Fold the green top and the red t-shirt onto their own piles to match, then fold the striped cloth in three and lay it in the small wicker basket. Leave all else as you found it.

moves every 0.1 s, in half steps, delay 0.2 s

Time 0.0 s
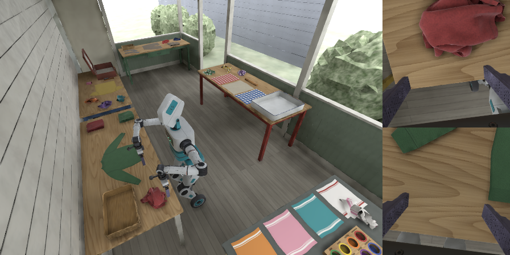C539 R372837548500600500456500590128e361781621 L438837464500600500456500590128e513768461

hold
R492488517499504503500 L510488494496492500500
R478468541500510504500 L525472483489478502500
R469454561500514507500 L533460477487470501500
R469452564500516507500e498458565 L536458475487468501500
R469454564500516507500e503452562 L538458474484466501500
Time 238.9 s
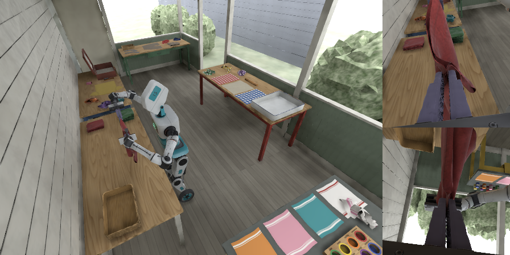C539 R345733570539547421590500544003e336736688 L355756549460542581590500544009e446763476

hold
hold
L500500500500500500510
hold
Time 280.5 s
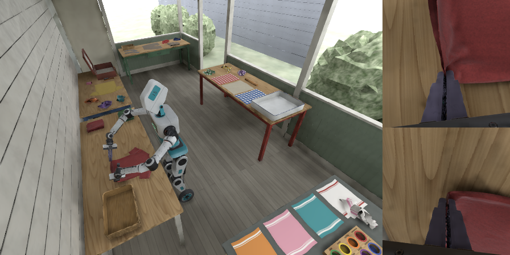C539 R280859566494583444584534543003e324779663 L310859507452583528584534543003e415782487

Re499512506 Le504512495
Re499512506 Le504514495
Re497514507 Le504516495
Re497516507 Le504516495
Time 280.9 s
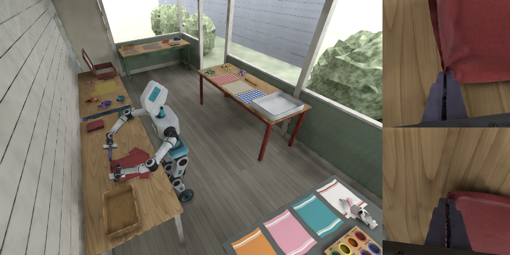C539 R280859566494583444584534543003e323781664 L311859507452583528584534543003e416784486

Re500516507 Le503518493
Re500518507 Le503520493
Re500522507 Le504524495
Re499520506 Le504522495
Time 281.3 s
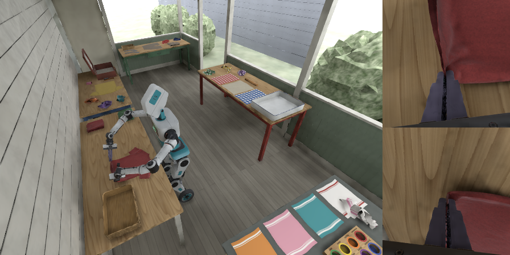C539 R280859566494583444584534543003e323785665 L310859507451583528583534543003e417788485

Re500520504 Le502522496
Re500522504 Le502524496
Re502518503 Le503522498
Re499516503 Le503516498
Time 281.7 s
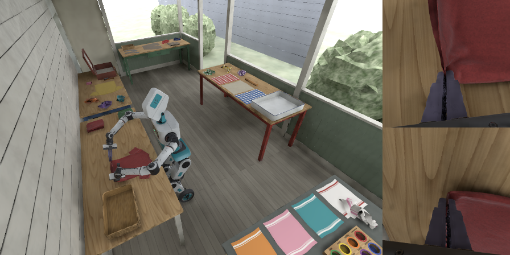C539 R280859566494583444584534543003e323788666 L311859507452583528583534543003e417792484

R500500500e500512500 L500500500e502512499
Re500510500 Le500510500
R500502500 L499502498
hold
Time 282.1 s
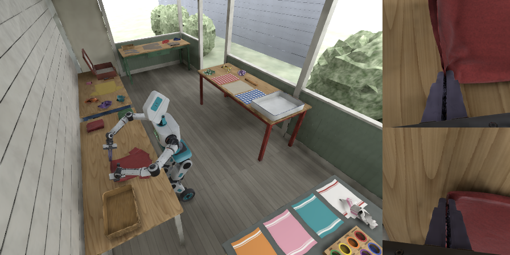C539 R280859566494583444584534543003e323792667 L311859507452583528583534543003e418796484

hold
hold
hold
hold
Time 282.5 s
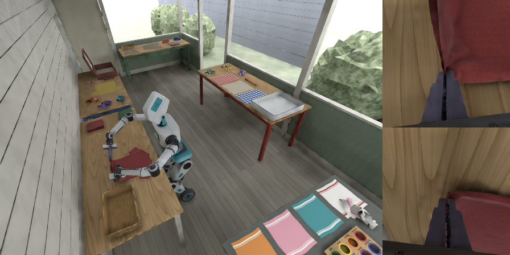C539 R280859566494583444584534543003e323792667 L310859507452583528584534543003e418797484

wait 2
R492508502501500497500 L492508502502500499500
R485518507502502496500 L483518503502502496500
R484522508502502496500 L477522505
R483522506 L479520504501502497500
R482520504501500497500 L479522501502502496500
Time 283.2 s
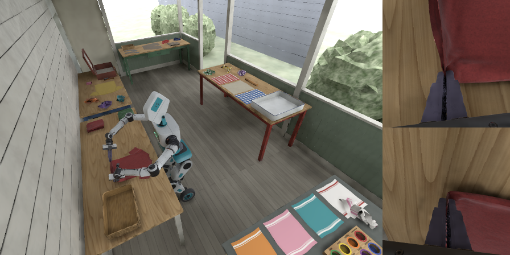C539 R278861567495583445585533542003e323793666 L309861507453583529584533543003e415798485

R480524505502500496500 L481522500502500496500
R479524504502502496500 L483524499501500497500
R482520502502502496500 L485522498501500497500
R489514502 L490514499
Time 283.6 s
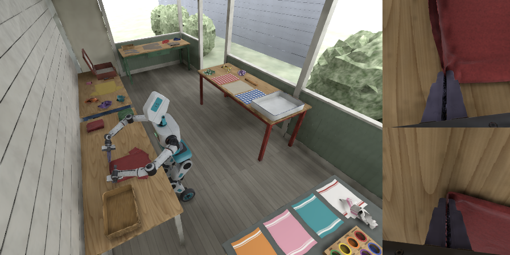C539 R274866568498584446585530543003e323797662 L304866508456584531586529542003e409801490

L496504500
R498500501
hold
hold
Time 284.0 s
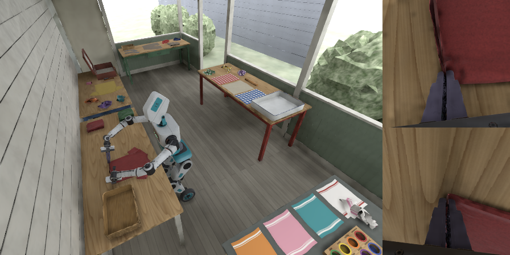C539 R272869569499585447586528542003e323799659 L302869508457585531586528542003e405803492

hold
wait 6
R500500500500498500505 L500500500500500500510
R500500500498498501508 L500498500500500500508
L500498500498500501500
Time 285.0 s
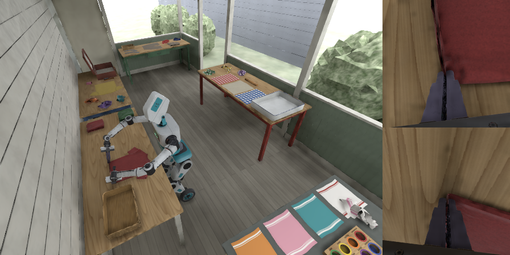C539 R272869569498585447586528542003e323799659 L302869507457585531586528542003e406803492

R500498500499502503513 L500498500499500503506
L500498500499500503500
R500500500499500503506 L500498500499500503511
R500498500
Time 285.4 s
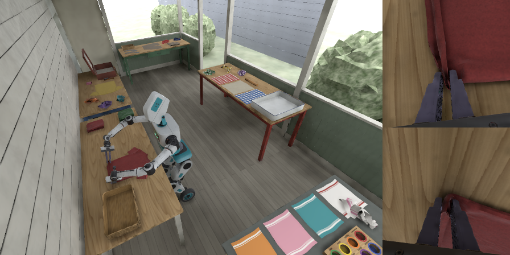C539 R272868569498584446586529542016e323799660 L302868507456584531586529542011e406802492

L499500498498500501500
R491500496499500503500 L491500496498500504500
R483500492498500504500 L483498492498500504500
R480500491498500504500 L480500491498500504500
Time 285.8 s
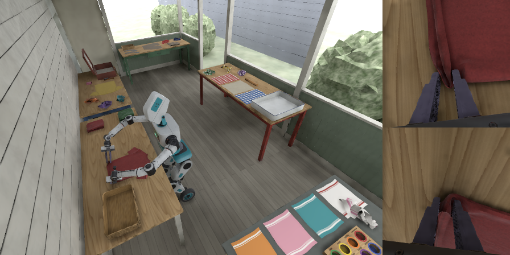C539 R272868569497584446585530542022e323798661 L302868507455584530585531542022e407802491

R480500491498500504500 L481500488498500504500
R479500492497500507500 L481500488498500504500
R478500490 L479500489498500504500
R478500490498500504500 L479500489498500504500
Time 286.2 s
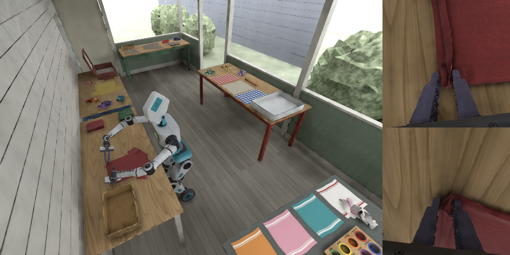C539 R268868567494583445585533542022e323800658 L298868505452583529584534542022e405803493

R480496491498500504504 L482494490499500506504
R490468499499500506500 L493468493499500506500
R500440507499500506508 L506440494498500504508e522464479
R505424511496500505500 L512424497498500504500
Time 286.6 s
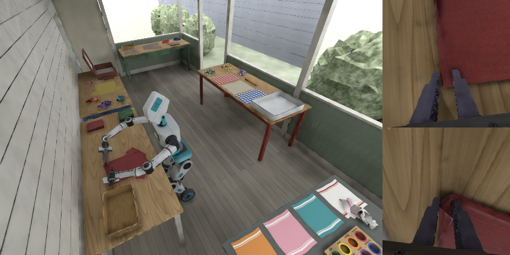C539 R263867565492582443583537541022e323801654 L294867503450582528583537541022e402804496

R509430511498498504500 L513430499498498504500
R530446514506488506500 L515450502502486499500
R554464519512478509500 L520468506506472491500
R564474524515472509500e505464535 L522476510508466490500
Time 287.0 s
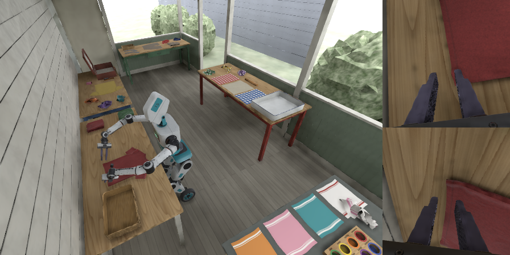C539 R264853567489581442582541541030e323794661 L296853502447581526582540541030e406796491

R564476524516470511500e505464527 L524478509508466490500
R566476523516470511500e505468523 L523480507508466490500
R566476523517470508500e507468519 L524480509508466490503
R564474524517472508500e507468515 L524478509508466490500
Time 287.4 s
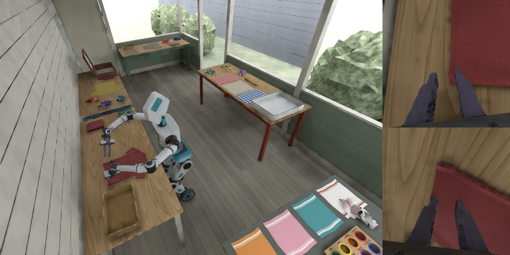C539 R277846572493586449569541560030e323786668 L301847504447583518572533560030e411790488

R566474523517472508500 L524478509510466489500
R563474522515470509500 L524478509510466489500
R561474523515470509503 L524478509507466489500e503466505
R564474524517472508500 L524478509507466489500e504464507
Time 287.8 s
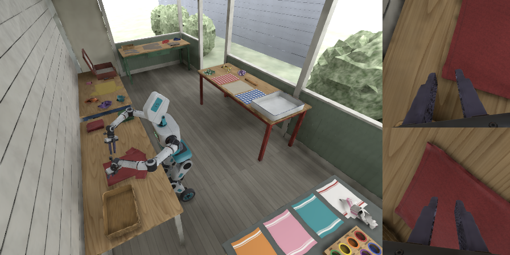C539 R291841577496591459551537578030e325779673 L306842506449586510556524579033e414784487

R564474524517472508500 L525478510508466490500
R563476522515470509500 L527480509508468490500
R561474523515470509500 L525478510507468489500
R561474523517472508500 L525478510507466489500
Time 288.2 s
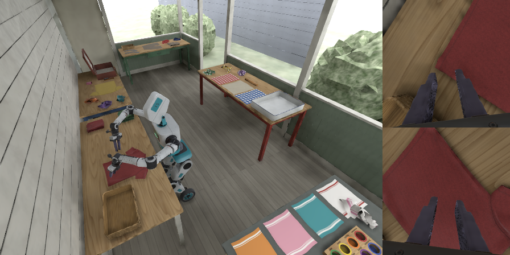C539 R305835582497595469530530591033e327774675 L311838508454589502535516592033e415777488

R561474523517472508500 L525478510508466490500
R563474522518472510500 L527478509508466490500
R561472523516472511500e513464494 L525478510508466490500
R561472523515470509500 L525478510508466490500
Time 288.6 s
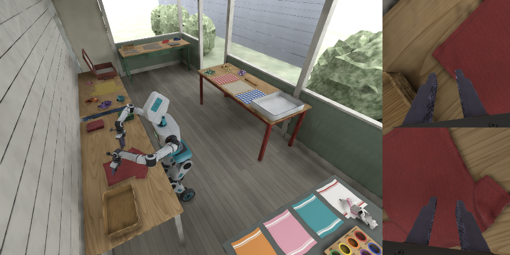C539 R318830587495598480507520598033e329769675 L317833510461592497512509599033e415772489

R561472523517470508500 L526478512508466490500e497474514
R561474523517472508500 L526478512508466490500e497474514
R556476522515474509500 L524480509507470489500e496480512
R534484514510484505500 L516488507505482492500
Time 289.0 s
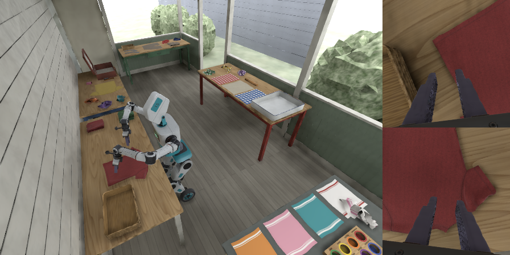C539 R333823592489599492481506598033e332760672 L323827512470595493483502599033e414766492

hold
L500500500
hold
hold
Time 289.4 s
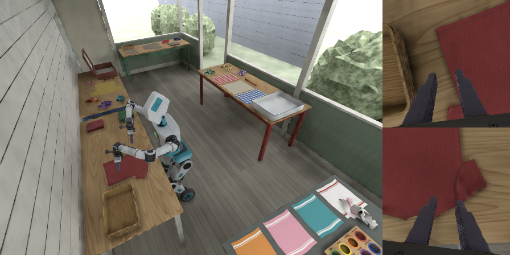C539 R339820595486599496472500596033e333757671 L326825513475597493472500596033e413764493

hold
R502500499
R503500501
L502500499
hold
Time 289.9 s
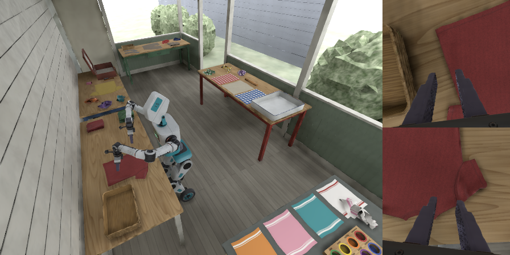C539 R339820595486599496472500596033e333757671 L326825513475597493472500596033e413764493

hold
hold
R482514464496494505500 L517510501502500499500
R466526429493488511500 L535522504504500495500
R461532414495486515500 L542530503505502492500
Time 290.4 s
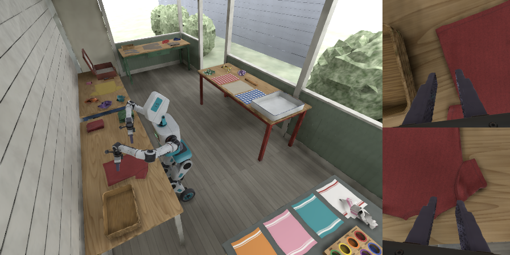C539 R340820595486599496472500596033e333757671 L326825513475597493472500596033e414764493

R460530412493486516500 L542530503503502493500
R459530415492488517500e500508439 L543528504503500493500
R459530415492488517500e501510441 L543526504503500493500
R461530414492486514500e501516441 L543526504503502493500
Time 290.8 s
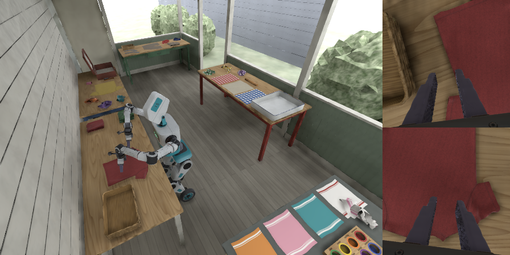C539 R331827576477597490462501593033e331760655 L335831514479598495473499596033e420767488

R461530414492486514500 L541528505504502495500
R459530415492486517500 L543528504506502494500e525504487
R458528413492486517500 L542528503505500492503e523504488
R460530412491486515500 L540526504503500493500
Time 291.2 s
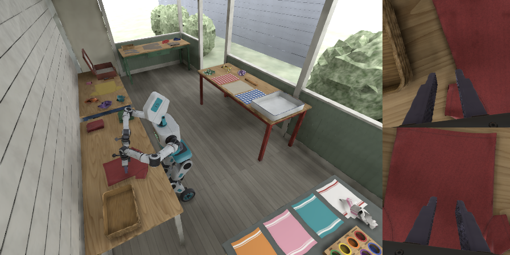C539 R322834558468593483453500589033e331764642 L345837515483599498474497596033e425769485

R461530414491486515500 L542528503503502493500
R461528414492486517500 L542526503503502493500
R461528414492486517500 L543526504505500492500
R460530412492486517500 L543526504505500492500
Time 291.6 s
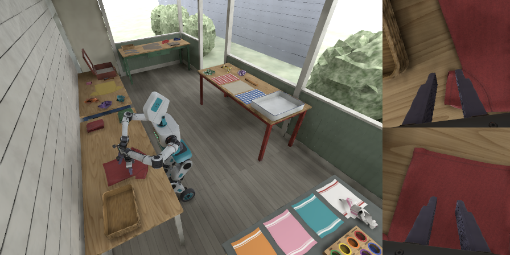C539 R314839541461589475446500584033e333769632 L352842515487599500474496597034e429771483

R458528413493488516500 L542526503503502493500
R461528414493488516500 L540528504504502495500
R463528413491486515500 L540528504504502495500
R461528414491486515500 L543526504503502493500
